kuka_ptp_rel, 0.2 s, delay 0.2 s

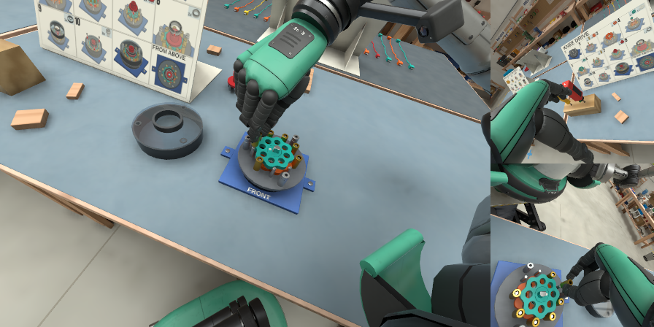R joints 119 75 -77 123 137 -83 -59, 392 -169 898, 1 7 -100, -35 94 6, 1, tips 15 36 125, 16 57 126, 6 45 64, -10 42 57, -22 41 52. L joints 136 64 -62 101 95 -92 21, 530 256 1113, 17 -6 -98, -92 34 -18, 96, tips 15 12 123, 21 -106 124, 4 -106 125, -13 -107 122, -28 -104 102. Torso joints 81. Base. Head -26 35. Camera 234 -39 1086, 47 -36 -80, -41 -90 16

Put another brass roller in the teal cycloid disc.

R: PTP_REL {A1 -0.23, A2 0.22, A3 -0.04, A4 0.03, A5 0.04, A6 0.16, A7 -0.36}
R: GRIP(0.0)
